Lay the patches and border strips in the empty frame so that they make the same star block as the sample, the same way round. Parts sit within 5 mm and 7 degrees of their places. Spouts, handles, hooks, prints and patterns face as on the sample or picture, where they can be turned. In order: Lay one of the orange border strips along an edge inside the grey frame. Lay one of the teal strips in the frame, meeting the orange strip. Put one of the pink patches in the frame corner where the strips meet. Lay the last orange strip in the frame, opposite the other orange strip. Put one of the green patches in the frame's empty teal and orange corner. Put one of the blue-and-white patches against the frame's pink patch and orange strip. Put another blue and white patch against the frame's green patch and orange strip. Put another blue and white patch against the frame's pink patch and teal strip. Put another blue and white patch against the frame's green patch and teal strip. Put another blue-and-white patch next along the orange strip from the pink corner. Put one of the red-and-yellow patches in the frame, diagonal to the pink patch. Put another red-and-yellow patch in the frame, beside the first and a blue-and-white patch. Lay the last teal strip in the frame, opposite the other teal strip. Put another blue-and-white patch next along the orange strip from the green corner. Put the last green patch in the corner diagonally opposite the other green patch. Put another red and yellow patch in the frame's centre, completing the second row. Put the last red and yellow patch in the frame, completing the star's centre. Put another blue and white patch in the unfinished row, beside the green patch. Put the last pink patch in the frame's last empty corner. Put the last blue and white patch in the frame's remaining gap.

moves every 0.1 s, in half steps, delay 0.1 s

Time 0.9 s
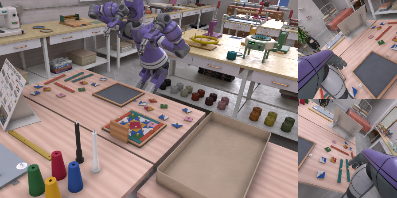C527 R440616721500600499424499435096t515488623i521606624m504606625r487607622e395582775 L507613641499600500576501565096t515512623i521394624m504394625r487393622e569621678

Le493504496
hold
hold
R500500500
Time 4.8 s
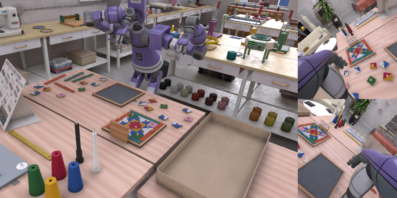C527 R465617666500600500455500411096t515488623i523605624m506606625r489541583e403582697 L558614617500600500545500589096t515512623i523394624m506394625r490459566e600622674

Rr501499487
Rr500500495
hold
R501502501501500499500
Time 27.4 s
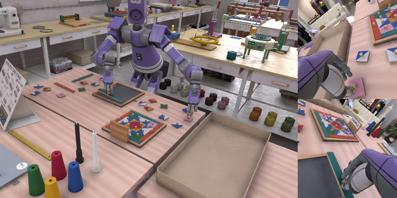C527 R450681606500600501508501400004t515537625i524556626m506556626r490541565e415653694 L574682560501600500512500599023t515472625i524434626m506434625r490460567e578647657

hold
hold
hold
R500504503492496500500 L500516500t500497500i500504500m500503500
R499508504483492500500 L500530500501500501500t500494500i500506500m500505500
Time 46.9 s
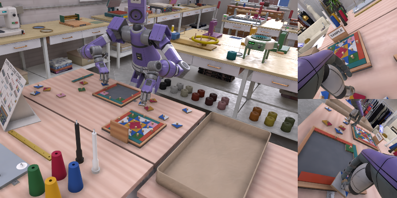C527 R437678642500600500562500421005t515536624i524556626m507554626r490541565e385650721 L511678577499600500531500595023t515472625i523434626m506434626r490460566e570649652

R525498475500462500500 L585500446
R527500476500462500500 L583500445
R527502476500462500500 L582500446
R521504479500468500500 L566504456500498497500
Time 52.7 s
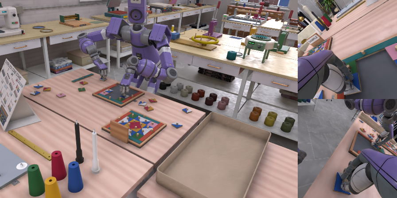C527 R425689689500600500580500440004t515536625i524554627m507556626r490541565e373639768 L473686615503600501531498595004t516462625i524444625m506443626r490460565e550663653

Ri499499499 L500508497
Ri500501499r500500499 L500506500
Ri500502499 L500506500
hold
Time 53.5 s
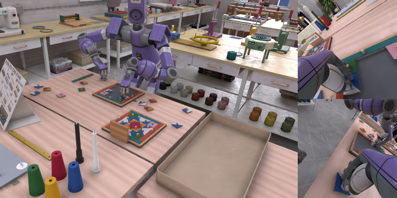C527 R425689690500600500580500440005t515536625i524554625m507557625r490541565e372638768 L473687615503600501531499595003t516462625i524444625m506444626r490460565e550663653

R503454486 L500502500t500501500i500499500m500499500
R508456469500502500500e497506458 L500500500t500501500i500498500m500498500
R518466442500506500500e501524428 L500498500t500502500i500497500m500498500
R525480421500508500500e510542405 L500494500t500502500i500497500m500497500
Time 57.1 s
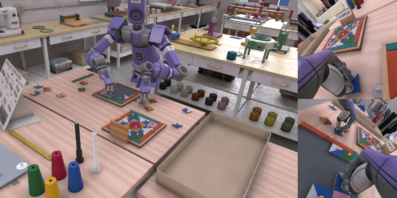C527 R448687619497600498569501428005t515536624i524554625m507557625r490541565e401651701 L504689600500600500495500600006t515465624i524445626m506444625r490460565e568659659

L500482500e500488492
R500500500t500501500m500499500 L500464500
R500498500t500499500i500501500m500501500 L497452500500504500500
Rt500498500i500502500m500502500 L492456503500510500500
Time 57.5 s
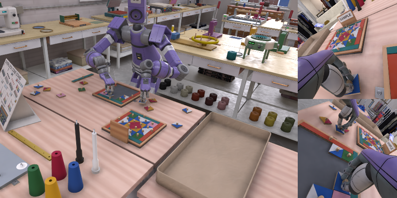C527 R448687619497600498569501428006t515535625i524555625m507558625r490541565e401651701 L504682600500600500497500600006t515465624i524445626m506444625r490460565e568656657

R500496500t500498500i500503500m500502500 L483466503500518500500
R500492500t500497500i500503500m500503500 L477480506500526500500t501499500
R500480500t500495500i500507500m500506500 L473492507500530500500
R497472500t500494500i500508500m500506500r500500501 L473496507500532500500
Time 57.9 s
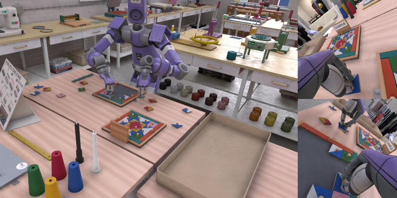C527 R448685619497600498569501428013t515532625i524559625m507561625r490541565e401650701 L500678601500600500512500599006t515465624i524445626m506444625r490460565e568655655

R486466503500504500500t500496500i500507500 L472500508500534500500t500499500
R472466506500512500500 L473500507500532500500
R445474510500522500500 L473500507500532500500
R422486513500530500500e456490535 L470500507500534500500m500500501
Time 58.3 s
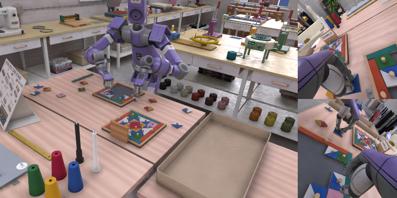C527 R439678620496600499561501421023t515528625i524566625m507565625r490541565e397648703 L493678603500600500538500592006t515465624i524445626m506444625r490460565e568654654

R409496517500536500500 L470500507500534500500
R407498517500538500500 L472500508501532501500
R408500516500536500500 L473500507501532501500
R404500517500538500500 L472500508500534500500m500500499
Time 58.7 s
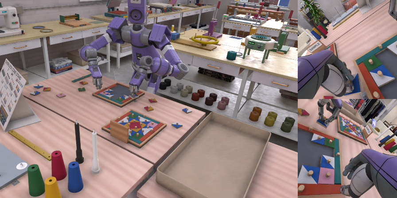C527 R422678623496600499541501409023t515528625i524566625m507565625r490541565e388647712 L488678604500600500557500582006t515465624i524445626m506444626r490460565e567654653

R404500517499538499500 L472500508500534500500
R407500517497536500500 L473500507500532500500
R405500516500536500500 L472500506500532500500
R408500516500536500500 L473500507500532500500
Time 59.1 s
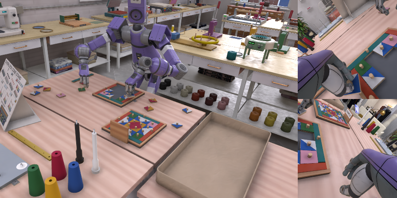C527 R403678626497600499515500401023t515528625i524566625m507565625r490541565e383647721 L482678605501600500575500566006t515465624i524445626m506444625r490460565e564653652

R404500517500538500500 L472500508501532501500
R404502517500538500500 L472500508501532501500
R407500517500538500500e484488524 L473500507499532501500
R407500517500538500500e484486521 L472500506499534501500
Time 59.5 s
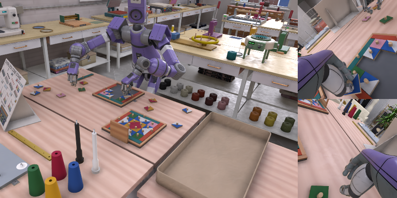C527 R382678630497600500488500401023t515528625i524566625m507565625r490541565e379645727 L476678607500600500588500547006t515465624i524445626m506444625r490460565e560653650

R407500517500538500500 L473500507500532500500
R405502516500536500500 L472500508500532500500
R405500516497536500500 L472500508500532500500
R405498516497538500500 L473500507500534500500
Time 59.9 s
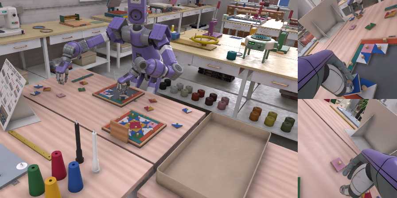C527 R362678633498600500461499408023t515528625i524566625m507565625r490541565e377643729 L470678609500600499597500524006t515465624i524445626m506444625r490460565e555653647

R407500517500538500500 L473500507500532500500
R407500517500538500500 L473500507500532500500
R408500516500536500500 L472500508501532499500
R405500516499538499500 L470500507501534499500
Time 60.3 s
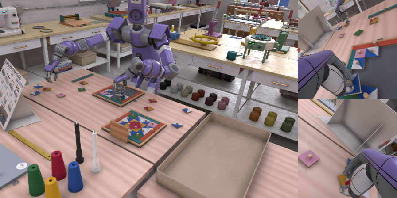C527 R343678637499600500438500422023t515528625i524566625m507565625r490541565e377641728 L464678610500600500600500501006t515465624i524445626m506444625r490460565e548652645

R405500516499538499500 L472500506500532500500
R408500516500536500500 L473500507500532500500
R425502513500530500500 L479504507500526500500
R442506510499524501500 L483508506500520500500
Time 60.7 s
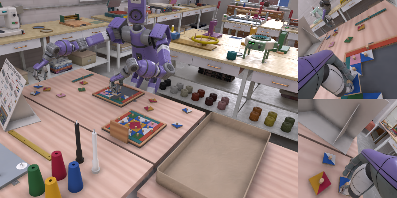C527 R323678640501600500419501442023t515528625i524566625m507565625r490541565e379637721 L458679612500600500597500477006t515465624i524445626m506444625r490460565e540651642

R466516506500514503500 L492522503500512500500
R486524503501506501500 L496530501
R494520500 L500524500
L500508500500500500500
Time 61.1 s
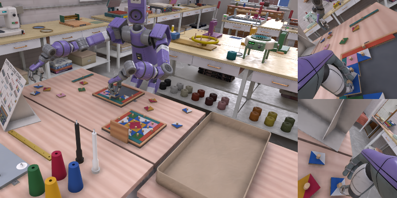C527 R319682641500600500416501446023t515528625i524566625m507565625r490541565e380636717 L458683612500600500596500473006t515465624i524445626m506444625r490460565e538652643

L500500500
hold
R500502500t500504500i500498500m499497500
R500516500t500506500i500496500m499495500 L500504500503502500500
R501530499t500506500i500496500m500495500 L500508500
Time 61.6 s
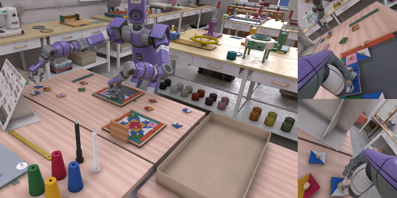C527 R319683641500600500416500445018t515531625i524564625m506563625r490541565e380636717 L458683612500600500596500472006t515465624i524445626m506444625r490460565e538652643

R501532499t500506500i500495500m500495500 L499512499503502500500
R500524500t500505500i500495500m500495500 L499516499
R500514503t500505500i500495500m500495500 L499514499
R500508500t500500499i500495500m500495500 L497510497
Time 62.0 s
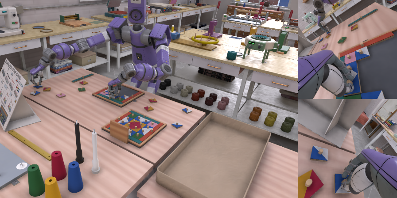C527 R320688641500600500416500445006t515537625i524558625m506557626r490541565e381638717 L457686612500600502596500471006t515465624i524445626m506444625r490460565e537653643

Rt500499500i500495500m500500499 L497506497
Rt500503499i500499500m500499499 L499506499
Ri500501499m500499499
Rr500500499
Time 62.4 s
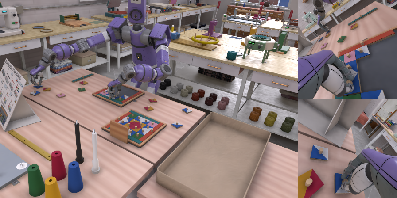C527 R320689641500600500416500445005t515537625i524556625m506556625r490541565e381638716 L457687612500600502596500471006t515465624i524445626m506444625r490460565e537653643

hold
Rm500499500
R500498500
R500482500 Lt500499500
R503466500e489484511 L501500499t500501500i500499500m500499500
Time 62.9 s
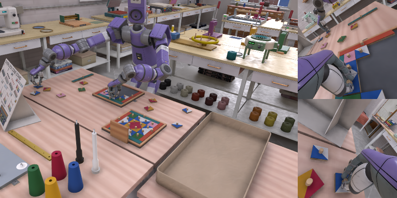C527 R320688641500600500416500445005t515537624i524557625m506557626r490541565e381638717 L457687612500600502596500471006t515465624i524445626m506444625r490460565e537653643

R514454500499496501500 L501498499t500502500i500498500m500498500
R533456501500488500500 L500496500t500503500i500497500m500497500
R559466503500480500500 L499494501t500503500i500497500m500497500
R585480503499472499500 L500492500t500507500i500490500m500493500r500500501
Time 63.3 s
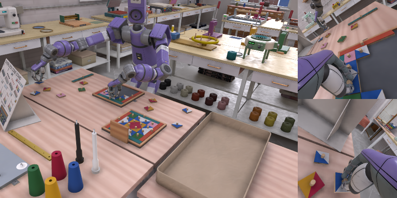C527 R326679641499600500421499439005t515537624i524557625m506557626r490541565e377637724 L457687611500600502596500472012t515468624i524442626m506441625r490460565e537653643

R600492504500468497500 L500484500t500504500i500492500
R603498504501466499500 L503472500
R607500503501464499500 L508466500500502500500
R607502503501464499500 L521466499500504500500e517482492
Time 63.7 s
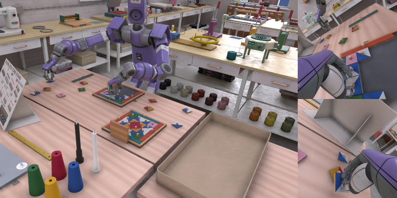C527 R348678641499600500438499422005t515537624i524557625m506557626r490541565e375642734 L458681611500600501596500471022t515472624i524434626m506435625r490460566e537651642

R606500501500466497500 L540476500500510500500e531484494
R606500501500466497500 L557486500500514500500m500499500
R606500501501466499500 L564494501500516500500
R606500501500464500500e501504507 L566498501500516500500
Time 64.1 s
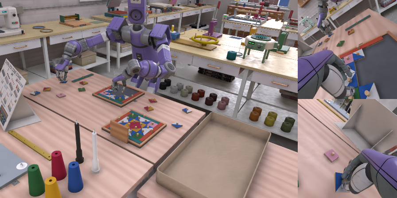C527 R373678642499600500462500408005t515537624i524557625m506557626r490541565e375645738 L470678612500600501592500461023t515472624i524434626m506434625r490460566e545649642

R603502501499466499500e501504501 L568500500500516500500
R605502503500466497500e504508496 L568500500500516500500
R607502503501466499500e508512489 L569502501500516500500
R603498501501466499500 L568500500500516500500
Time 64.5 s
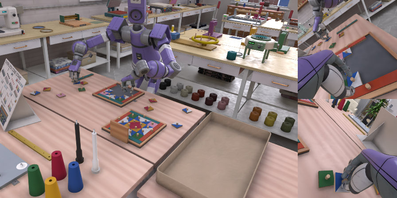C527 R395678643500600500486500401005t515537624i524557625m506557626r490541565e376646738 L484678612500600500587500451023t515472624i524434626m506434625r490460566e554648644

R606500501501464499500 L571500500500516500500
R605500503500466500500 L568500500500516500500
R607500503500466500500 L568500500500516500500
R605500503500466500500 L568500500501516499500
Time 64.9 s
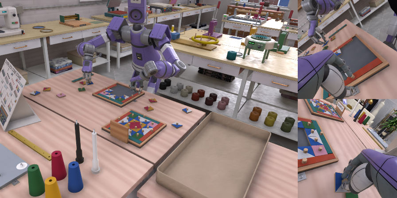C527 R414678643499600500507500400005t515537624i524557625m506557626r490541565e379649732 L497678612499600500582501442023t515472624i524434626m506434625r490460566e563646647

R603500501501466499500 L568502500500516497500
R606498501500466497500 L568500500499516499500
R607500503499464499500e525508455 L569500501500516500500
R602502503500466500500 L568500500500516500500
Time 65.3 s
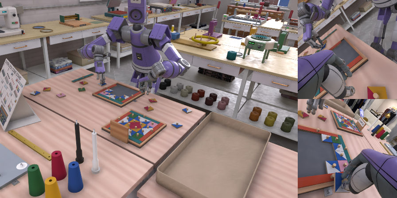C527 R439678644500600500535500406005t515537624i524557625m506557626r490541565e385652723 L513678612499600500573500432023t515472624i524434626m506434625r490460566e570643650

R583504501500472500500 L557504500500514500500
R565508500501480499500 L542508500500510500500
R538520501501488499500 L524518501501506499500
R518528501500494500500 L511524500
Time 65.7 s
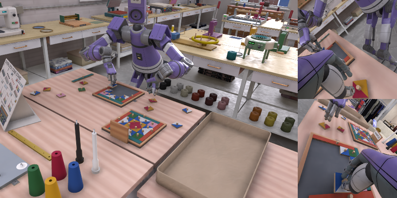C527 R451680644500600500547500412005t515537624i524557625m506557626r490541565e390654717 L521680612499600500569500428023t515472624i524434626m506434625r490460566e574642652

R504522501 L503520500
hold
hold
hold
R499506501497498500500 L499516501t500495500i500506499m500504500
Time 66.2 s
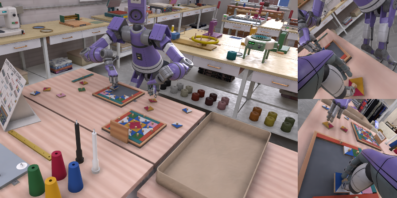C527 R451683645500600500548500412005t515537624i524557625m506557626r490541565e390655718 L521682612500600500569500427023t515472624i524434626m506434625r490460566e574643652

R499510501494496503500 L499530501
R499514501 L500534500i500506500m500504500
R500514500 L501526499t500496500i500504500m500504500
R497514500 L500516500t500496500i500504500m500504500
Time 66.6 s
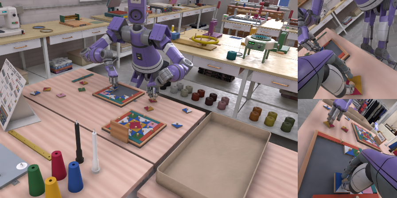C527 R451685645498600497549499413005t515537624i524557625m506557626r490541565e390657719 L521688612500600500569500427012t515467624i524441625m506439625r490460566e573645653

R494512497 Lt500496500i500505500m500504500
R496508499 Lt500496500i500505500m500504500
R499506499 Lt500501500m500504500
R500504500 L500502500i499499500m500505500
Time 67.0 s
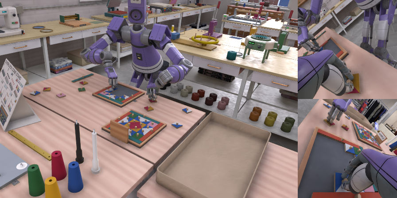C527 R450687644498600497549498413005t515537624i524557625m506557626r490541565e390657720 L521689612500600500569500427005t515464625i524445626m506443625r490460566e573645653

R500504500 Lt500497499i499502499m500500499
Lm500498500
Lr500500499
Rt500502500 L500498500
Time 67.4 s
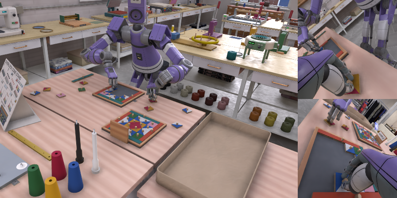C527 R450687644498600497549498413005t515537624i524557625m506556626r490541565e390657720 L521689612500600500569500427005t515464624i524445625m506443625r490460565e573645653

Rt500501500m500499500 L500482500m500501500
R500502500t500499500i500501500m500501500 L499464499m500501500
R500500500t500499500i500502500m500502500 L494454500499494499500
R500498500t500498500i500503500m500503500 L486454503499488499500
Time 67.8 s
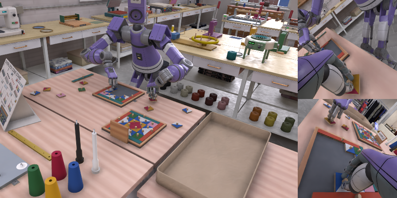C527 R450687644498600497549498413006t515536625i524558625m506557626r490541565e390657720 L521684612500600500569500428005t515464624i524445625m506443626r490460565e574644652

R500496500t500497500i500503500m500503500 L475464506500476500500e511488503
R500492500t500494500i500506500m500506500 L466480508501468501500e516490507
R500482500t500493500i500506501m500507500r500500501 L462492510500462500500
R499472501500502500500 L459498510500460500500
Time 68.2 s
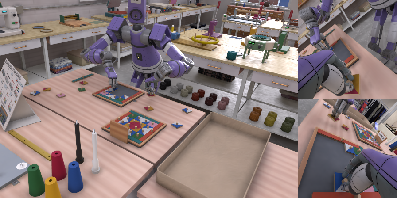C527 R450686644498600498549499413016t515532625i524563625m506562625r490541565e390657720 L515678614500600500581500441005t515464624i524445625m506443626r490460565e577642653

R487464499500506500500 L456500510499458501500
R472466497500512500500 L456500510499460501500
R448474493500522500500 L456500510499460501500
R426486491500530500500 L458500511501460501500
